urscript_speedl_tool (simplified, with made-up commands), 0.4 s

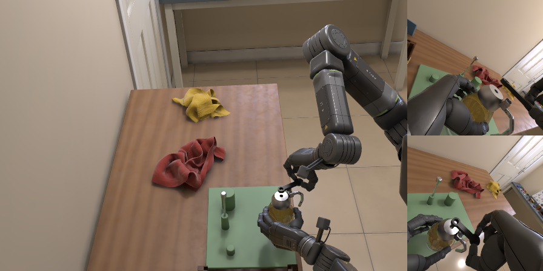R 183 985 904, -1 100 0, -59 -1 81, 9, tips 18 30 106, 18 63 108, 6 45 63, -10 43 56, -22 42 51. L 132 1058 871, 5 25 97, 100 -1 -5, 65, tips 16 -8 125, 21 -85 125, 4 -92 126, -12 -88 122, -27 -84 109. Camera 1164, -5 66 75, 100 8 0

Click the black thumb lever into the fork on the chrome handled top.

right: speedl(in_tool([0.000, -0.004, 0.024, 0.02, 0.00, 0.15]), a=5)
right: rq_move(255)
right: set_thumb([0.000, 0.000, 0.000])
right: set_index([0.000, 0.000, 0.000])
right: set_middle([0.000, 0.000, 0.000])
right: set_ring([0.000, 0.000, 0.000])
right: set_little([0.000, 0.000, 0.000])
left: speedl(in_tool([0.000, 0.000, 0.000, 0.00, 0.00, 0.00]), a=5)
left: rq_move(121)
left: set_thumb([0.000, 0.000, 0.000])
left: set_index([0.000, 0.000, 0.000])
left: set_middle([0.000, 0.000, 0.000])
left: set_ring([0.000, 0.000, 0.000])
left: set_little([0.000, 0.000, 0.000])
